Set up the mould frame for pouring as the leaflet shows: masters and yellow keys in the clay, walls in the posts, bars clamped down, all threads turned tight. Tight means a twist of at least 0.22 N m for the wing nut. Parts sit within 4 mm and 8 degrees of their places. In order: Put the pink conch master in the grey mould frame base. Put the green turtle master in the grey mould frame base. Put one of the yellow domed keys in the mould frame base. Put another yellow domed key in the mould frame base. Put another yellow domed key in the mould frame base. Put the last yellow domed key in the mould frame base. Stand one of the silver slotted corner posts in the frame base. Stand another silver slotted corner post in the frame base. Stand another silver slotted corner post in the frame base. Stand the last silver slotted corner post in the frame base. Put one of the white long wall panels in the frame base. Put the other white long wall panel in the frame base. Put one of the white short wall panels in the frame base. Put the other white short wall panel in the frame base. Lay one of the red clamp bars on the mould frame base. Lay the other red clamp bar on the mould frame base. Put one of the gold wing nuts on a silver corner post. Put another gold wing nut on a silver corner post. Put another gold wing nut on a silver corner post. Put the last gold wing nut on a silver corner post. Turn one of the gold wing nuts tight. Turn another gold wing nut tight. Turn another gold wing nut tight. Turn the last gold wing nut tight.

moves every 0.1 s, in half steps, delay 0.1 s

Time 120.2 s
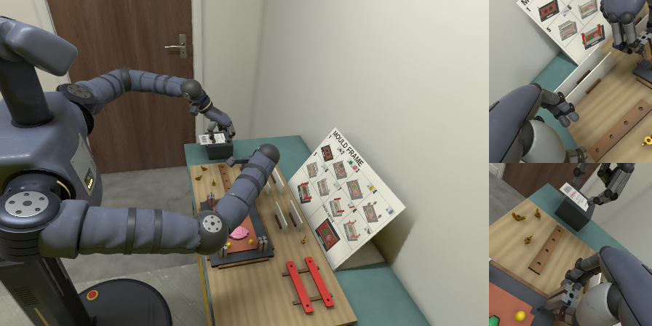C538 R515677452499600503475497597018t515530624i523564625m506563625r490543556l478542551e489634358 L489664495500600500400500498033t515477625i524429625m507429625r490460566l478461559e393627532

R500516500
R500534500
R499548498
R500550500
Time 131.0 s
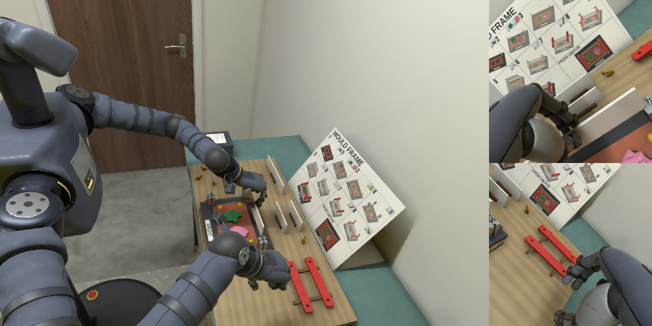C538 R524665349501600500591499542033t515523625i524571626m506571626r490541566l478539559e455620272 L521679425512599501403512480000t515460623i523447625m506448625r490457556l481463557e448649488

hold
L502506499
L500504500
L497504500
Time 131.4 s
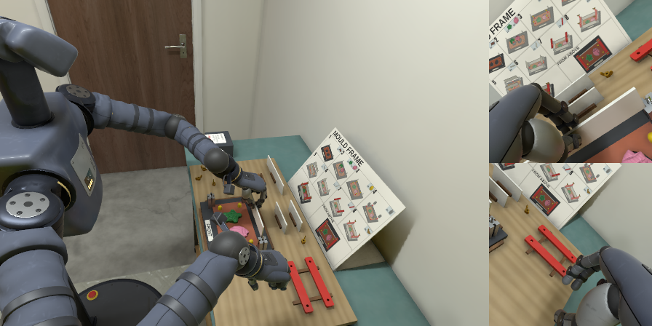C538 R524665349501600500591499542033t515523625i524571626m506571626r490541566l478539559e455620272 L522679425512599501403512481000t515460623i523447625m506448625r490457556l481463557e448650488

L496504501
L498506501
L500506500
L500506500
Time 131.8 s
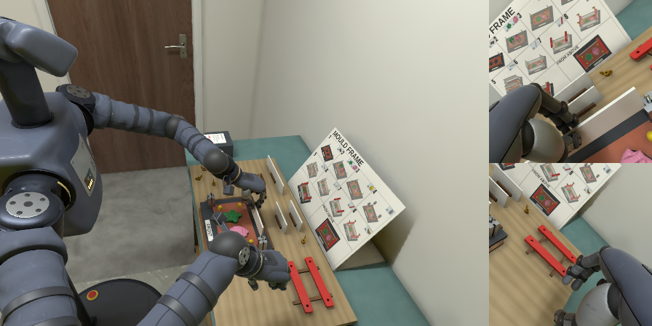C538 R524665349501600500591499542033t515523625i524571626m506571626r490541566l478539559e455620272 L521680426512599501403512480000t515460623i523447625m506448625r490457556l481463557e448650488

L500506500
L500504500
hold
hold
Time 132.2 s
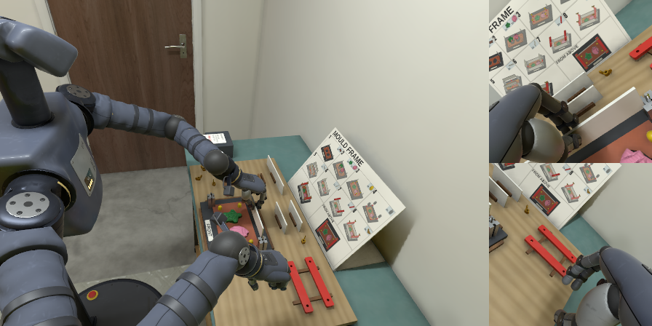C538 R524665349501600500591499542033t515523625i524571626m506571626r490541566l478539559e455620272 L521681426512599501403512481000t515460623i523447625m506448625r490457556l481463557e448650488

hold
L500518500
L497536500
L497546500
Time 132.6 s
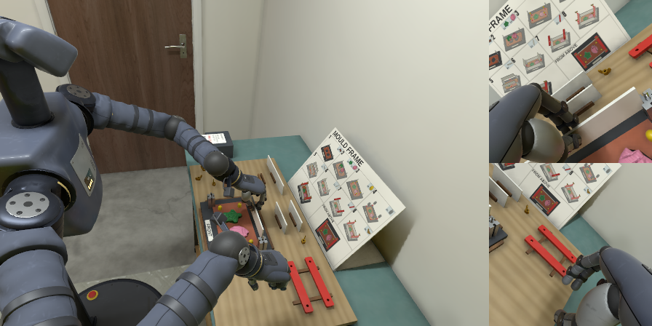C538 R524665349501600500591499542033t515523625i524571626m506571626r490541566l478539559e455620272 L521684425512599501403512481000t515460623i523447625m506448625r490457556l481463557e447652488

L498544501
L500534500
L500520500
L499512498
